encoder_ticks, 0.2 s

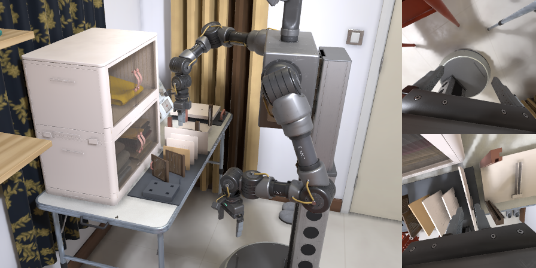R joints 90 38 -119 97 -61 -3 -25, 510 -311 171, 0 0 -100, -12 -99 0, 27. L joints -29 9 -17 118 1 -88 58, 209 210 -10, 0 -1 -100, 65 -76 1, 110. Torso joints 799. Base. Camera 122 1481 1006, 14 -89 -44, -99 -17 2
3075,2480,692,3152,1350,2010,1767,27,1722,2150,1858,3390,2065,1050,2710,110,799,0,0,2048

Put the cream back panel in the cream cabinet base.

3062,2477,691,3143,1359,2003,1764,27,1722,2149,1858,3389,2065,1051,2709,110,799,0,0,2048
